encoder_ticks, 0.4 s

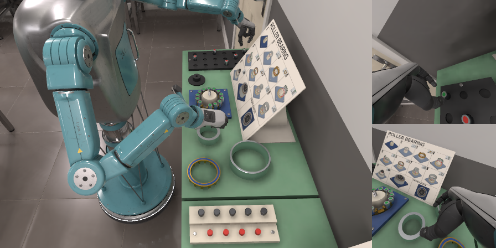R joints 6 42 -5 129 46 -72 41, 419 -225 976, 0 42 -91, 100 0 0, 42, tips 15 7 124, 15 86 125, 7 44 74. L joints 58 37 -53 70 28 -70 58, 628 361 922, 0 0 -100, -86 -50 0, 18, tips 15 -24 124, 15 -70 125, 6 -43 74. Torso joints 365. Base. Camera 357 -808 1637, -3 67 -75, 100 0 -4
2119,2531,1988,3520,2576,1226,2510,42,15,7,124,15,86,125,7,44,74,2707,2474,1451,2842,2372,1257,2709,18,15,-24,124,15,-70,125,6,-43,74,365,0,0,2048

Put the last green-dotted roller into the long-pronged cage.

2119,2531,1988,3520,2577,1226,2510,42,15,7,124,15,86,125,7,44,74,2699,2469,1448,2831,2362,1274,2712,18,16,-24,124,15,-70,125,6,-44,74,365,0,0,2048
